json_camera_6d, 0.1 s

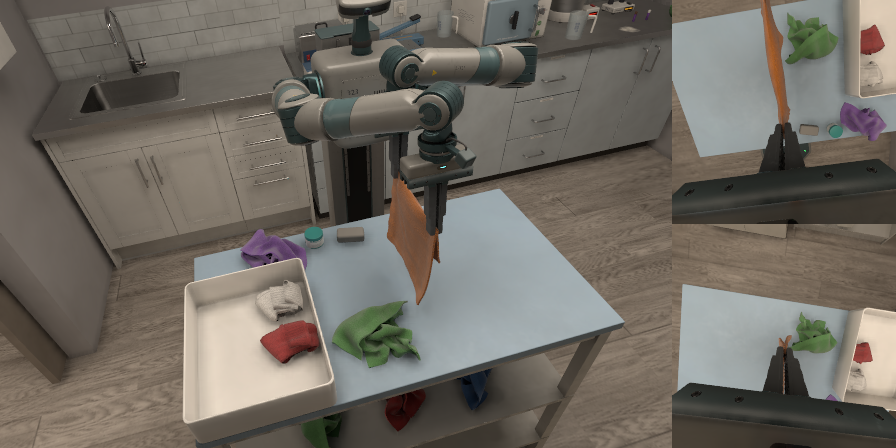R 204 6 888, 10 81 58, -96 23 -14, 4. L 150 -128 1048, 7 75 66, -97 22 -14, 4. Base. Camera 1761, -7 -75 -66
{"right": {"position": [0.204, 0.006, 0.888], "rotation": [0.247, 0.539, -0.805, -0.963, 0.226, -0.144], "gripper": 0.004}, "left": {"position": [0.150, -0.128, 1.048], "rotation": [0.251, 0.630, -0.735, -0.965, 0.218, -0.143], "gripper": 0.004}, "base": [0.000, 0.000, 0.000]}

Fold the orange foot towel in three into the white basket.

{"right": {"position": [0.204, 0.006, 0.856], "rotation": [0.245, 0.518, -0.819, -0.963, 0.226, -0.145], "gripper": 0.000}, "left": {"position": [0.150, -0.130, 1.015], "rotation": [0.250, 0.627, -0.738, -0.965, 0.218, -0.142], "gripper": 0.000}, "base": [0.000, 0.000, 0.000]}
